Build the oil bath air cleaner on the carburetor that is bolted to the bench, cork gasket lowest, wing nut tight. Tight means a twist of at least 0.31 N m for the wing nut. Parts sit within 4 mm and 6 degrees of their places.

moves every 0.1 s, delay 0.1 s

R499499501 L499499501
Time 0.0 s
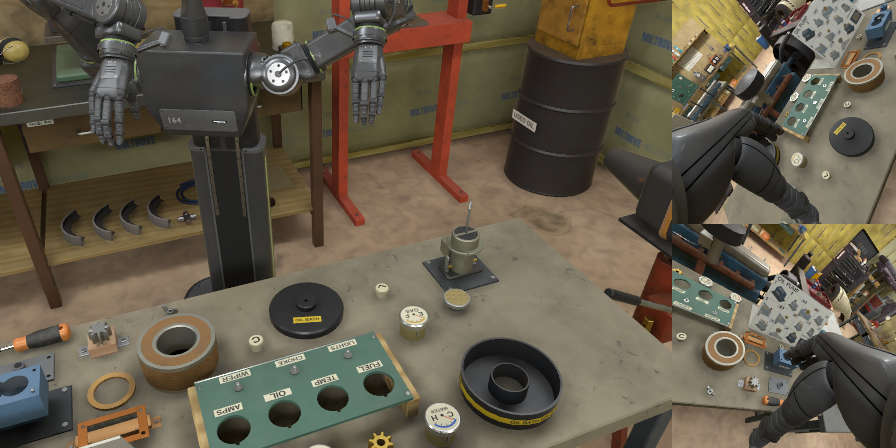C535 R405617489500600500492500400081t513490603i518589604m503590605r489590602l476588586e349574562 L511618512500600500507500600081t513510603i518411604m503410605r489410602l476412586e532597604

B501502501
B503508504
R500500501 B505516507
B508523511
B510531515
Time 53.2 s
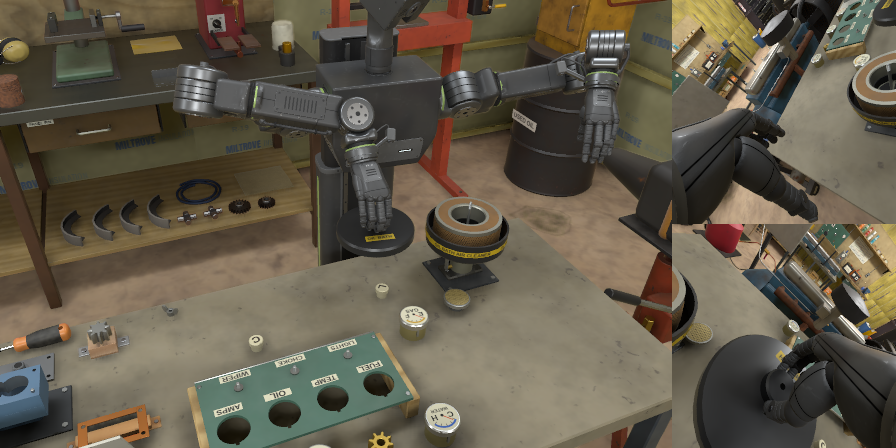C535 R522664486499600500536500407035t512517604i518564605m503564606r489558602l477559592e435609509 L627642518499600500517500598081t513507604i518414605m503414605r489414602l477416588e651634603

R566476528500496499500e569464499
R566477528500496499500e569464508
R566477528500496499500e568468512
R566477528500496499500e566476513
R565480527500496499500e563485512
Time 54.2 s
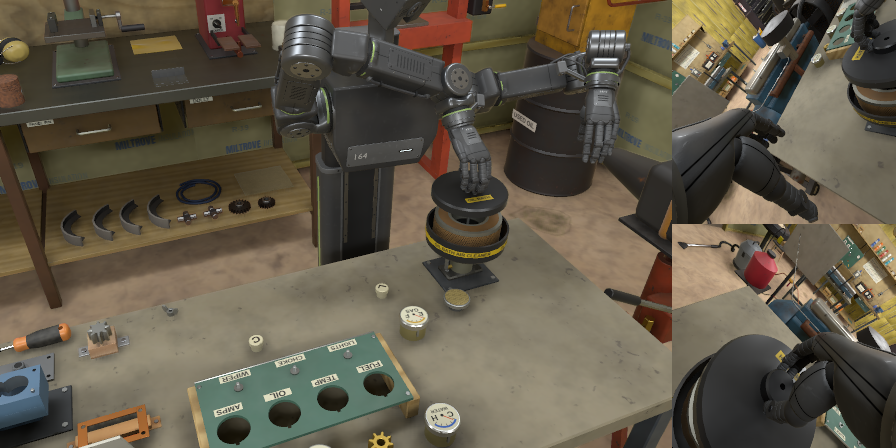C535 R569656504499600499545500410035t512516604i518564605m503564606r489558602l477559592e486589513 L627642518499600500517500598081t513507604i518414605m503414605r489414602l477416588e651634603

hold
R499504501
hold
hold
R499500501
hold
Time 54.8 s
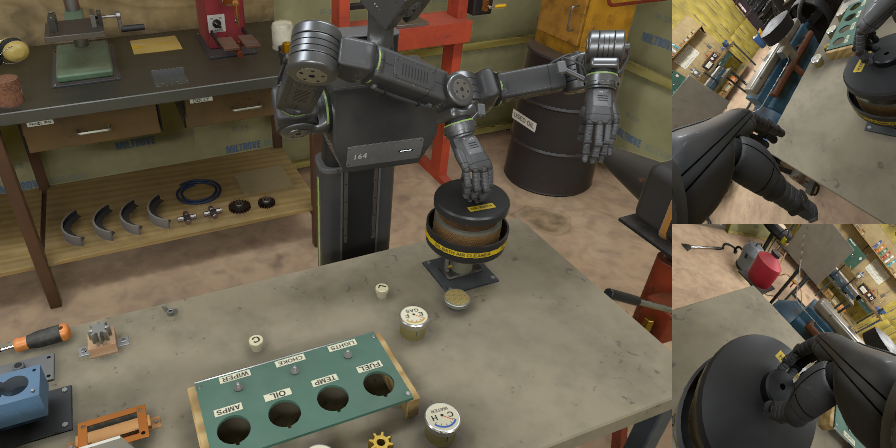C535 R570661505499600499545500411035t512516604i518564605m503564606r489558602l477559592e489591511 L627642518499600500517500598081t513507604i518414605m503414605r489414602l477416588e651634603

R498501501499500501500
R498503500
R498504500498500501500
R499505500499500501500
R499506500499500501500
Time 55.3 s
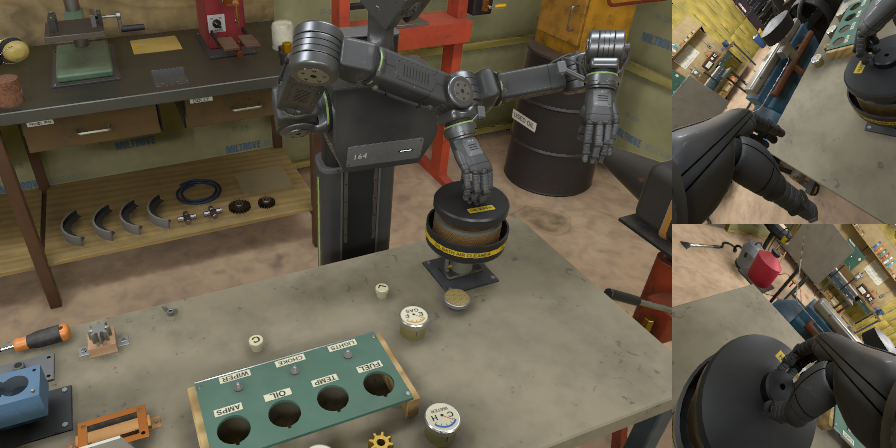C535 R570662505498600498545499411035t512516604i518564605m503564606r489558602l477559592e490591511 L627642518499600500517500598081t513507604i518414605m503414605r489414602l477416588e651634603

R499506500
R498506501
R498506501
R498506501
R499506501
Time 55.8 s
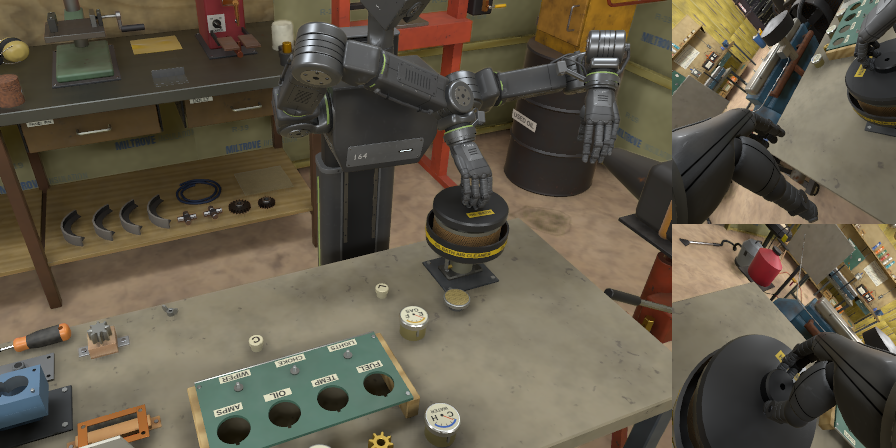C535 R570665504497600498545499411035t512516604i518564605m503564606r489558602l477559592e491592511 L627642518499600500517500598081t513507604i518414605m503414605r489414602l477416588e651634603

R499506501
R499506501
R499507501
R499507501
R499506501
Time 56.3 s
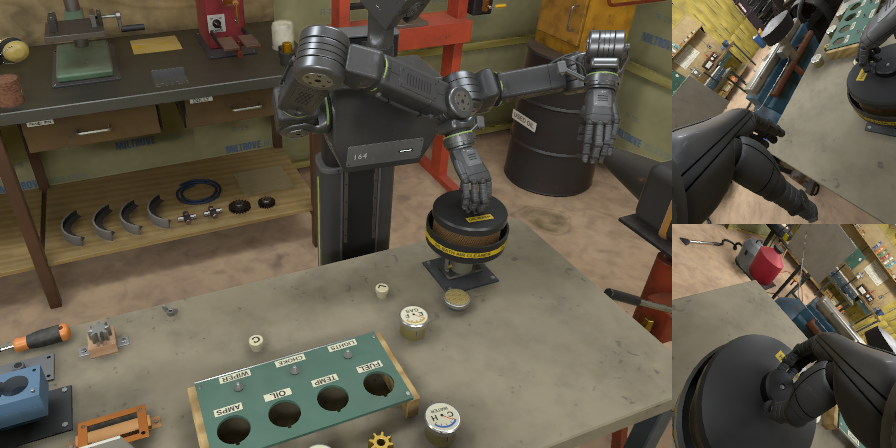C535 R570667504497600498545499411035t512516604i518564605m503564606r489558602l477559592e492593510 L627642518499600500517500598081t513507604i518414605m503414605r489414602l477416588e651634603

R499506500
R498506500
R498506500
hold
R499502501
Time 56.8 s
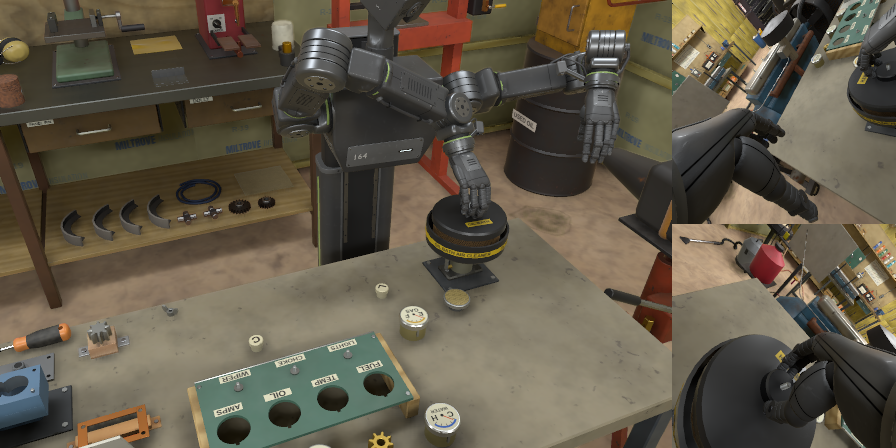C535 R570671504497600498545499411035t512516604i518564605m503564606r489558602l477559592e493594510 L627642518499600500517500598081t513507604i518414605m503414605r489414602l477416588e651634603

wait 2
R499500501t500516497i499491499m501493498
R499499501t500506499i500497499m500498499
Rt500499500i500501500m500501500r500501500l500501500
R498498501t500499500i500501500m500501500r500502500l500502500
R498492501t500498500i500502500m500502500r500503500l500503500
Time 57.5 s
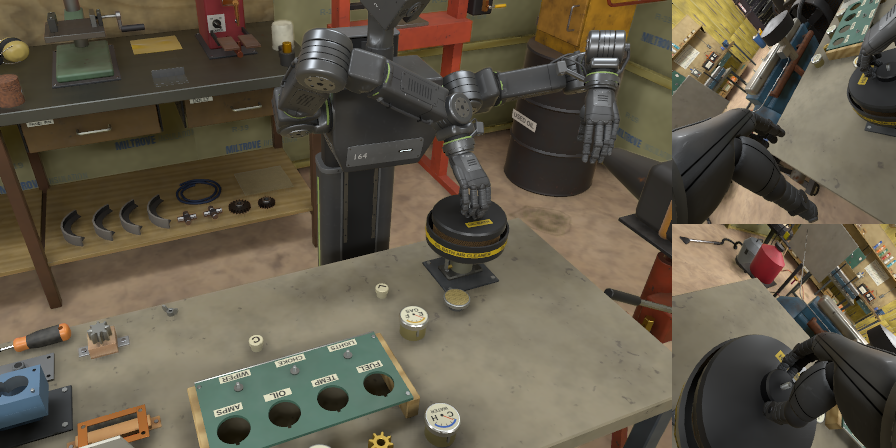C535 R570671504497600498545499411037t512515604i518565605m503565605r489558602l477559592e493594510 L627642518499600500517500598081t513507604i518414605m503414605r489414602l477416588e651634603

R498485501t500498500i500502500m500502500r500503500l500503500e496493505
R499478501t500494500i500505500m500505500r500507500l500507500
R499475500t500492500i500507500m500506500r500513500l501511500
R499474500i500505500
R498475501l501505500
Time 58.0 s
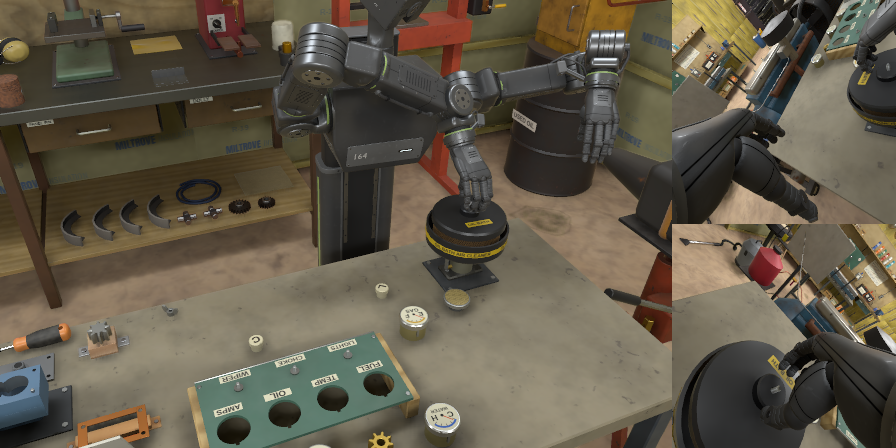C535 R570666504497600498545499411046t512511604i518569605m503569605r489564602l477565592e491592511 L627642518499600500517500598081t513507604i518414605m503414605r489414602l477416588e651634603

R498481501
Rt501500500l500501500
Rl499502500
hold
hold
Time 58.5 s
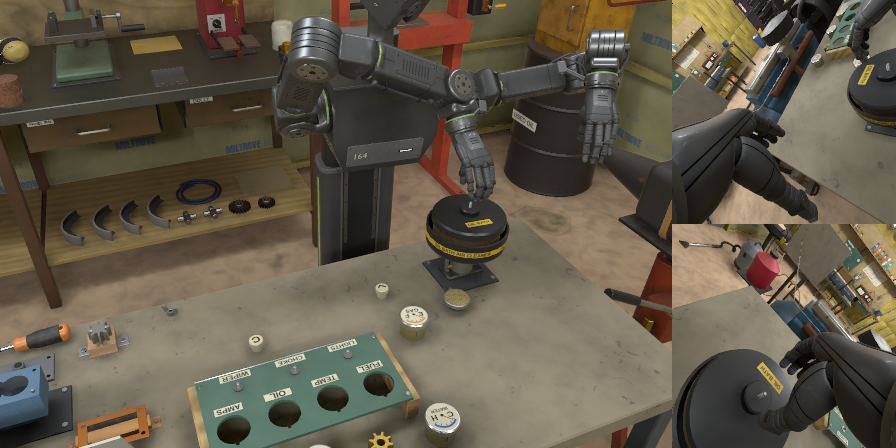C535 R570658504497600498545499411054t513506604i518572605m503573605r489573602l477574592e489590512 L627642518499600500517500598081t513507604i518414605m503414605r489414602l477416588e651634603

hold
hold
hold
R498500501
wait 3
Ri500501500m500499500
Rt500496501i499505501m500490497r500494499l501499500
Rt500490500i497511500m501472483r501477491l502484501
Rt500486499i496514499m501467467r502463472l505466490
Rt500488498i496511498m501476465r502469458l506460470
